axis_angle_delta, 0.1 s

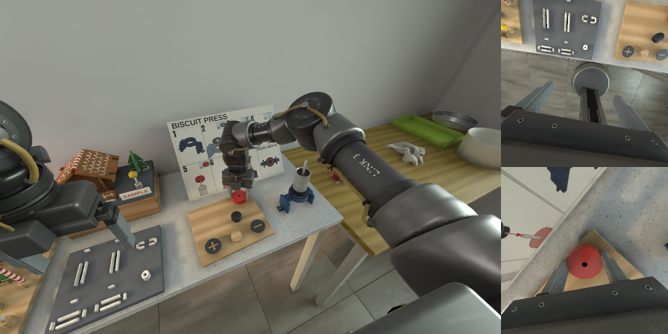R 623 -141 869, 0 0 -100, -46 -89 0, 59. L 343 174 1153, 0 0 -100, 0 -100 0, 110. Base. Camera 131 -27 1441, 73 -24 -64, -31 -95 0

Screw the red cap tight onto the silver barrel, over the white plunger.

right position: -0.1 -0.2 1.5; rotation: 0.00 0.00 1.00 6.0; gripper: 5.5
base: 0.0 0.0 0.0
